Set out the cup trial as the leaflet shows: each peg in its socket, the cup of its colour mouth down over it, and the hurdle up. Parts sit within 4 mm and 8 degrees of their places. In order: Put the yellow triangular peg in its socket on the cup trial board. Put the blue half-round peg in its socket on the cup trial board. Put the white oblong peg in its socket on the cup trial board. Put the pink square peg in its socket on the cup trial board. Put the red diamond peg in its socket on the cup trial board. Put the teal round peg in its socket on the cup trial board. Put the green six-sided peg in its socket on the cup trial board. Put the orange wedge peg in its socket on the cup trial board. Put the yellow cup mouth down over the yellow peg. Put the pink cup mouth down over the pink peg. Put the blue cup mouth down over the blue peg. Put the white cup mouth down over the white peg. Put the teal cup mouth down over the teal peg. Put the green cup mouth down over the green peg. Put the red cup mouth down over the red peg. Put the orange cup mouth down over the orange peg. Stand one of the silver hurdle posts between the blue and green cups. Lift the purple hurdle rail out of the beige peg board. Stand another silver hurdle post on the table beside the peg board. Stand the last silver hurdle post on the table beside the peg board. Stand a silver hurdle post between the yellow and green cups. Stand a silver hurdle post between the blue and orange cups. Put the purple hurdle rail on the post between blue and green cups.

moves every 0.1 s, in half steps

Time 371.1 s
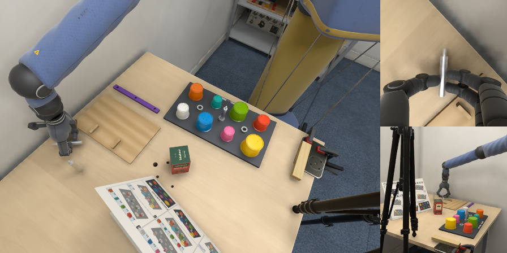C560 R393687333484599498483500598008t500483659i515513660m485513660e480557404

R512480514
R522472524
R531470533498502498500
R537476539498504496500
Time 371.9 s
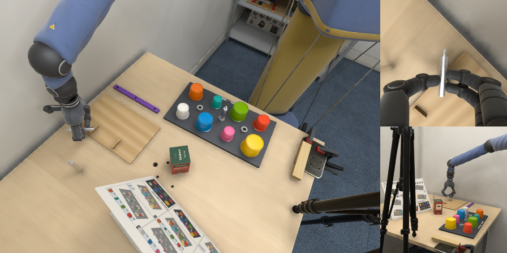C560 R406680346486599498487500599008t500483659i515513660m485513660e475541425

R541494545500506496500
R541496543500504494500
R541496545500504494500
R539496545500506496500
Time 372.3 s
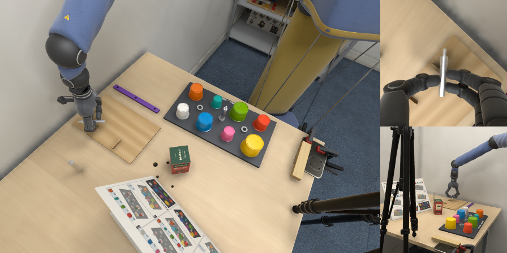C560 R414680355488599499491500600008t500483659i515513660m485513660e474533434

R539496543500506496500
R541498543500506496500
R539502543500506496500
R539508543500504496500
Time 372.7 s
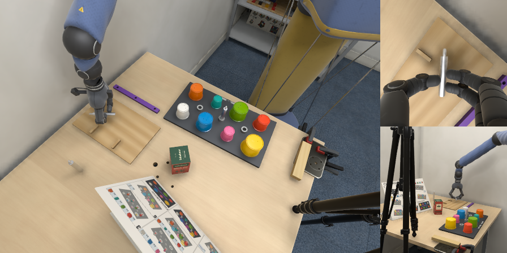C560 R423681365490600499495500600008t500483659i515513660m485513660e474525440

R533514535500504496500
R522522524
R512522514
R506514506500500498500
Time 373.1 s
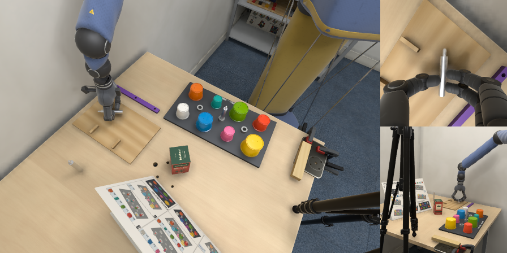C560 R428686370492600500497500600008t500483659i515513660m485513660e474524441

R502506502
hold
R502496502
hold
hold
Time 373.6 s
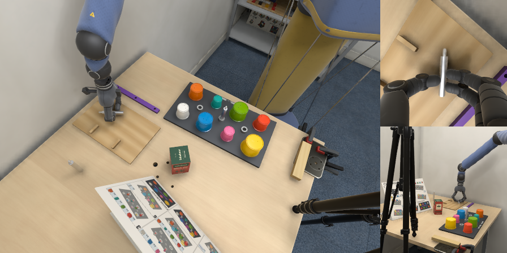C560 R428687370493600500497500600008t500483659i515513660m485513660e474525440

hold
hold
hold
R500496500
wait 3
R502498502
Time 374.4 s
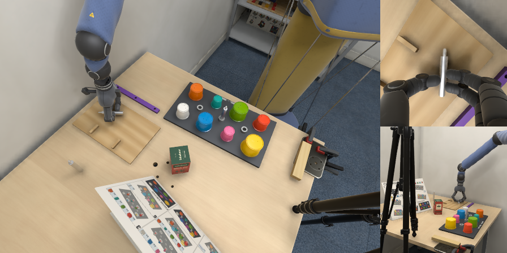C560 R428687370493600500497500600008t500483659i515513660m485513660e474525440

R502504502
R502508502
R502508502
R502506502
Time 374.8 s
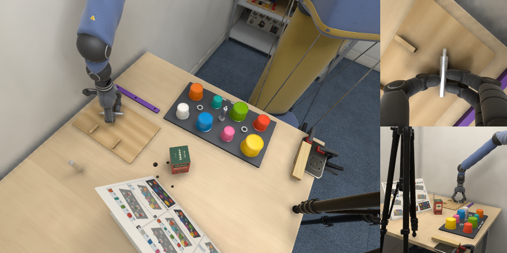C560 R428689370493600500497500600008t500483659i515513660m485514660e474526439

R502494502t500505497i500496499m500496498
hold
hold
hold
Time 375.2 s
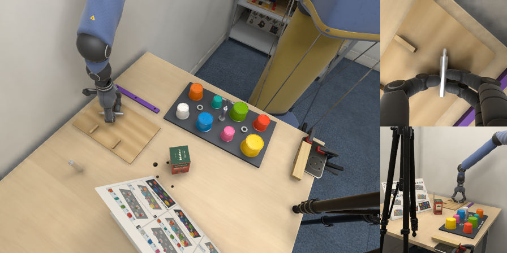C560 R428689370493600500497500600008t500483659i515513661m485513660e474526439

hold
hold
Rt500503499i500498499m500498499
Rt500501500i500499500m500499500
Rt500499500i500501500m500501500
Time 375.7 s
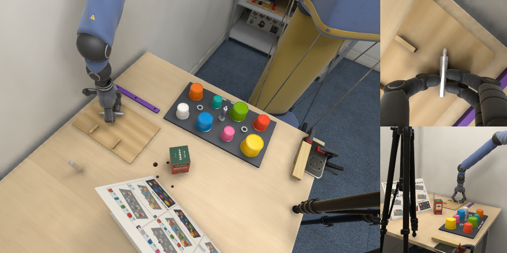C560 R428689370493600500497500600008t500483660i515513661m485513660e474526439

Rt500497500i500503500m500503500
Rt500495500i500505500m500505500
Rt500493500i500508500m500507500
Ri500508500m500507500
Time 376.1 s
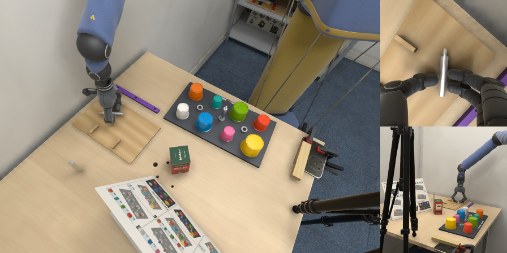C560 R428688370493600500497500600020t500477659i515519661m485519660e474526439

Rt500497499i500505499
hold
hold
R498498500
R488496500500500496500
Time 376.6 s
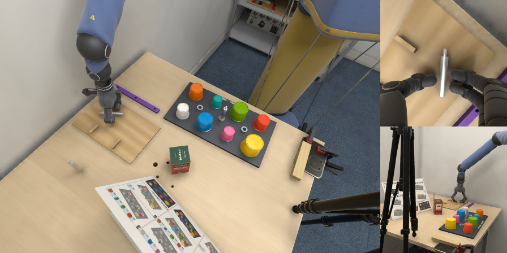C560 R427689370493600500497500600025t500475658i515523660m485523660e474526439

R480496500500500492500
R478496498500500490500
R482496498500500492500
R492494500
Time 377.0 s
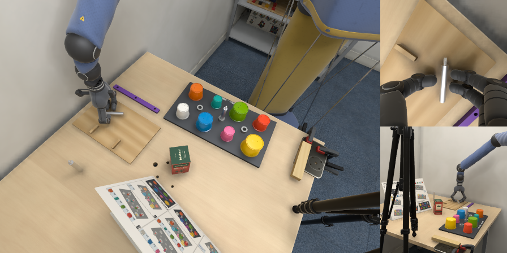C560 R423689370500600500497500600025t500475658i515523660m485523660e474530437

hold
hold
hold
hold
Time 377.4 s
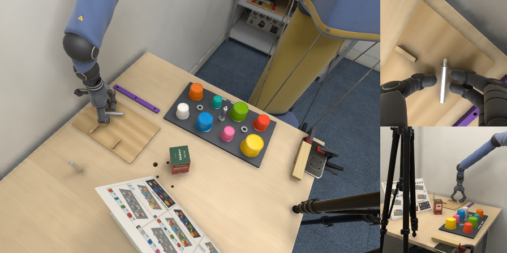C560 R422688370500600500497500600025t500475658i515523660m485523660e474530437

hold
R502500500
R502502500500502498500
R502504502
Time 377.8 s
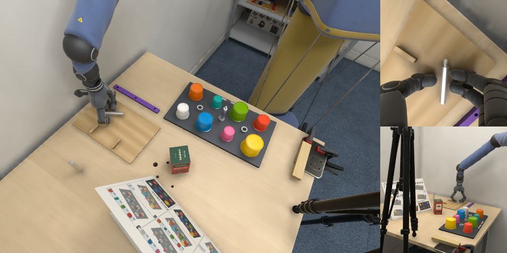C560 R422689369501600500498500600025t500475658i515523660m485523660e474530436

R502506502
R502506502
R502506502
R502496502
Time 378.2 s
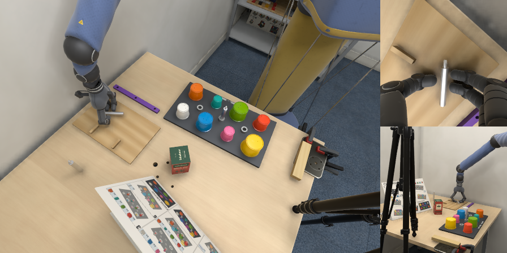C560 R422691370501600500498500600025t500475658i515523660m485523660e474532436

Rt500501500
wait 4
Rt500501500m500499500
Rt500505500i500495500m500495500
hold
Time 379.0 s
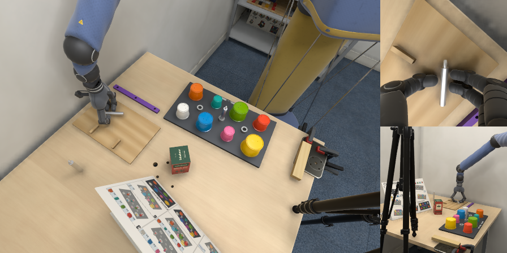C560 R422691369501600500498500600020t500478658i515521660m485520660e474531436

Rm500495500
Rt500503500i500495500m500495500
Rt500503500i500495500m500495500
Rt500503500m500499500
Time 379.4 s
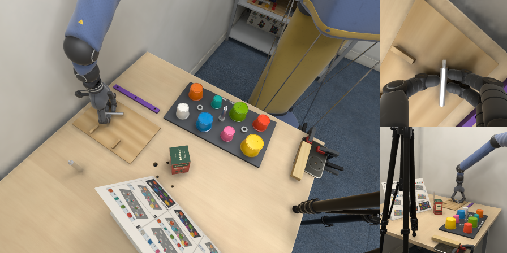C560 R422690370501600500498500600012t500481659i515516660m485516661e474531436

R502498500t500500499i500500499m500499499
Rt500501498i500499499m500498498
Rt500502498m500497498
Ri500498499
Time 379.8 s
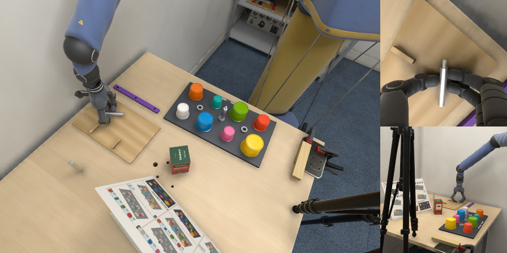C560 R422691369501600500498500600012t500481658i515516660m485516660e474532436

Rt500503499i500497499m500497499
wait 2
R502492502
R502488502
R502482502m500497499
